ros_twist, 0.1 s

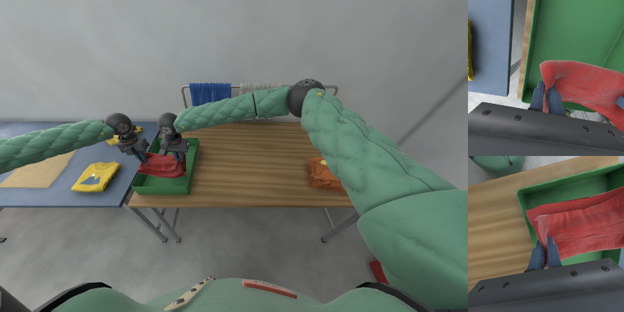R 660 272 158, 0 6 -100, -1 100 6, 8. L 658 448 157, 0 -6 -100, 0 -100 6, 10. Base. Head 0 46. Camera 145 8 727, 69 0 -73, 0 -100 1

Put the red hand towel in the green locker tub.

right_twist: {linear: {x: 0.049, y: 0.003, z: -0.032}, angular: {x: 0.00, y: 0.00, z: 0.00}}
right_gripper: {position: 0.005}
left_twist: {linear: {x: 0.048, y: -0.007, z: -0.034}, angular: {x: 0.00, y: 0.00, z: 0.00}}
left_gripper: {position: 0.008}
cmd_vel: {linear: {x: 0.000, y: 0.000}, angular: {z: 0.00}}
head: {pan: 0.00, tilt: 0.00}
